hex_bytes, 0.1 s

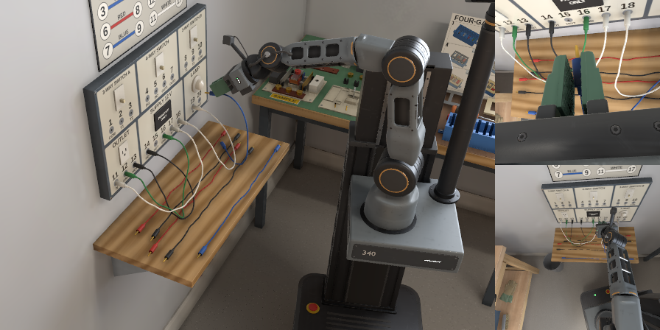R -58 873 1456, -80 59 12, 27 16 95, 11. Base. Camera 1213, 2 62 79, 100 -3 0

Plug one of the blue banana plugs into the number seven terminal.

8C18588D47C684385DFFF800800800
